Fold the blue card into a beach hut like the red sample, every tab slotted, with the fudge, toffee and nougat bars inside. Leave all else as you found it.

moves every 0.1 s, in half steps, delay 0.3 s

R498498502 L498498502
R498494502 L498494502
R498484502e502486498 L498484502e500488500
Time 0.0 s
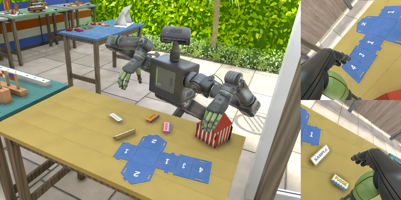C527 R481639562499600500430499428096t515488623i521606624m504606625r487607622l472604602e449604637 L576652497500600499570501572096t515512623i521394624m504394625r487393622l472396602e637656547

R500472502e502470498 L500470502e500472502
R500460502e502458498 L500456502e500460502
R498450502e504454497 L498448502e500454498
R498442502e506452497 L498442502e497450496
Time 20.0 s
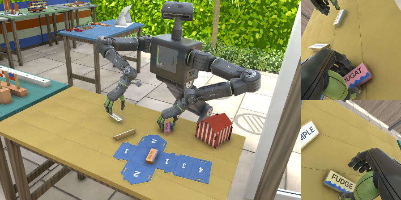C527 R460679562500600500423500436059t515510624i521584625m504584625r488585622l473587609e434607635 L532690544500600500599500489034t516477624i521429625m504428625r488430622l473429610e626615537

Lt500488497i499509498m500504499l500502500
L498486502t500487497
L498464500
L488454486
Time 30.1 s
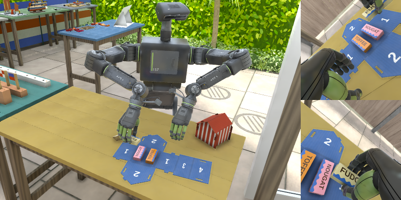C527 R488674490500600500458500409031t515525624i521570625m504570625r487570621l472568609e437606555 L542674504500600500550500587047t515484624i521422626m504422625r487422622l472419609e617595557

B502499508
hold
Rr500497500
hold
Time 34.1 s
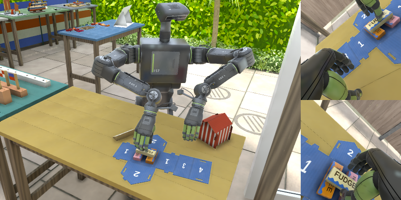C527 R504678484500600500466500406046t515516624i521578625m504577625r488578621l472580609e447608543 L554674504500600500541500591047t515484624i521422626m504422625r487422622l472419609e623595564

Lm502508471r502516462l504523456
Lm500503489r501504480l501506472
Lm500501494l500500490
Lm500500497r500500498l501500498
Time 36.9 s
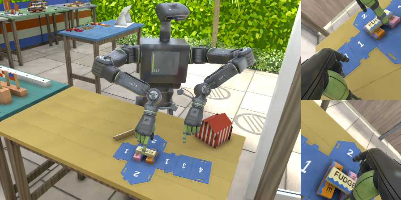C527 R504678484500600500466500406072t515488623i516606624m506544575r490540566l479539560e447608543 L554674504500600500541500591071t515512623i515395624m506457575r490460566l479461560e623595564

R455478426504490497500t500510497i500490489 L435520528496494503500t500490497i500511487
R452488418504490497500t500511490i500495492 L430524532496494503500t500489490i500504492e453522470
R454498422504492497500t500511486i500496492 L430524532496494501500t500490486i500503492
R460518433504492499500t500502494i500498495 L430524534496494501500t500498495i500501496
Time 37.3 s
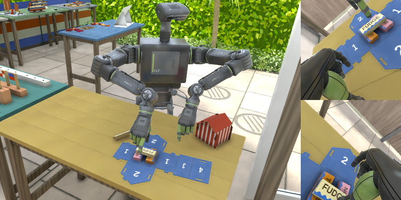C527 R498673474501600503470503405050t515501624i515587621m506544575r490540566l479539560e446608543 L545677507500600498538502592049t515499624i515413622m506457575r490460566l479461560e619598561

R468538446502492500500t500503493 L430524534496494503500t500497493
R476562457502494500500t500505498i501495498m500500499r500500499 L432524532496494503500t500495498i501504498m500500499r500500499
R481576464t500502496i500500499m500499500 L432524532496494501500t500497495i500500499r499500500e436526479
R484570474500498500500i500501500e550548495 L436522530496494501500r499500500e433524482
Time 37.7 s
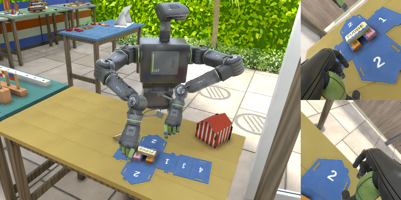C527 R489675458501600507476507403036t515511614i515580611m506544575r490540566l479539560e450612542 L530683514499600496534504594037t515489614i515419611m506457575r490460566l479461560e609603555

R489550483 L442520529496494501500r500500501e439526487
R497524492498498500500 L453514523496496503500t500501500r501500500e450524491
Rm500501500 L466512517498496502500
R502496502 L483504511
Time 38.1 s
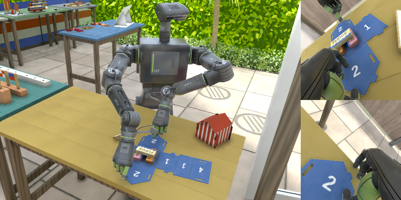C527 R484689450502600508479508403033t515514610i515580610m506543575r490540566l479539559e459622540 L516688519498600493529507595033t515486609i515420610m506457574r490460566l479461560e595609550

Lm500500501
hold
hold
hold
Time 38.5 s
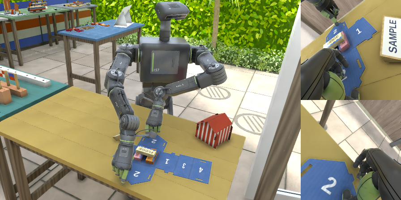C527 R484692449502600508479508402034t515513609i515580610m506544575r490540566l479539559e462624540 L509691522498600492527508596033t515486609i515419610m506457574r491460566l479461560e587613549

hold
R503494506 L502496502
R503494508
hold
hold
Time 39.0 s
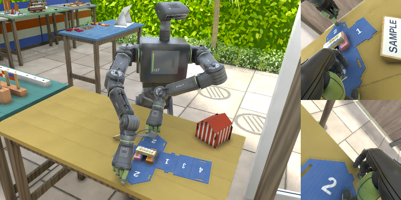C527 R484692449502600507479508402034t515513609i515580610m506544575r490540566l479539559e462624540 L509691522498600492527508596033t515486610i515419610m506457575r491460566l479461560e587613549

hold
R503508510 L503512495
R506516515 L505522491
R504514514 L503518492
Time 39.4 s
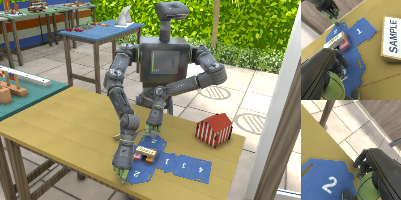C527 R484691450502600507479508402034t515513609i515580610m506544575r490540566l479539559e461624540 L509690522498600492527508596033t515486610i515419610m506457575r491460566l479461560e587613549

R503504510 L501506496
R504500512 L499500494
R506500515 L499500490
R504500514 L499500490
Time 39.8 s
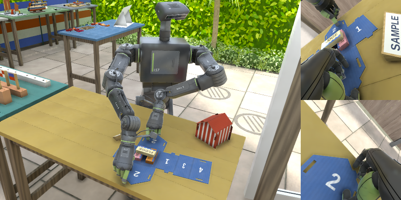C527 R485694451502600507479507402034t515513609i515581610m506544575r490540566l479539559e460624540 L510694520498600492527508596034t515486609i515419610m506457575r491460566l479461560e587615549

R504498512 L499498492
R503494508i500497501 L499492496498500500500
R503488506 L500486498t500499500
R503478506 L502478498
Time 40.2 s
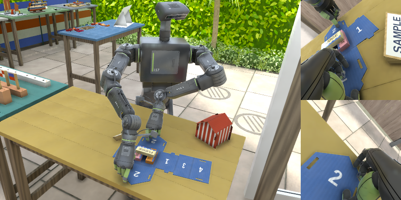C527 R485694453502600507479507402035t515513609i515582610m506544575r490540566l479539559e457624541 L509693519498600492527508596034t515487609i515419610m506457575r491460566l479461560e587616549

R501470506i501494499 L501470496t500498499
R503462510i501493499 L499462494
R506456513i501493498 L499456490e496468501
R509452519i501492498 L496450484t500497498e500464502
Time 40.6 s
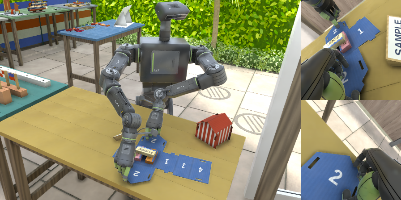C527 R485691454501600507479507402036t515513609i515584612m506544575r490540566l479539559e456622541 L509691518498600492528508596035t515488610i515419610m506457575r491460566l479461560e587614549

R510450525i501492498 L495448479e496466503
R513452532i501491498 L494448473t500496498
R513452536e477464507 L491448465
R512456539i500499500e477464507 L489458465t500499500
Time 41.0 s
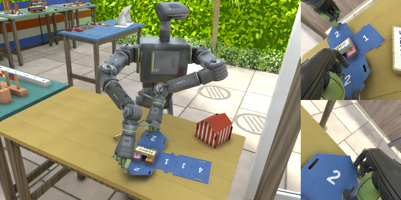C527 R486682456501600507479507402035t515513609i515583611m506544575r490540566l479539559e452618541 L508682516498600492528508596036t515488610i515419610m506457575r491460566l479461560e588608549

R514460538i499504501 L489460465t500501501
R514468538i499505501 L491468467t500502501
R511474535 L491476469
R510482525 L495484477
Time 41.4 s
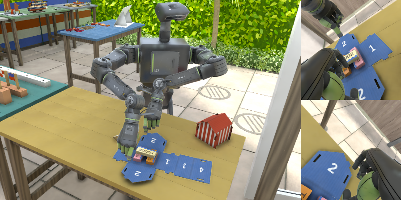C527 R488673463502600507479507403032t515513609i516576609m506544575r490540566l479539559e446610543 L506673509498600492528508596032t515485608i515419610m506457575r491460566l479461560e586603550

R507488517 L496490486
hold
hold
hold
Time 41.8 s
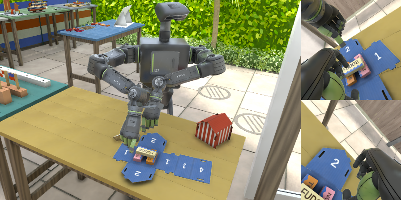C527 R490669469502600507479507403034t515513609i515580610m506544575r490540566l479539559e442607545 L504669503498600492528508596034t515487609i515419610m506457575r491460566l479461560e584602550

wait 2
R502500502
hold
R502498502
hold
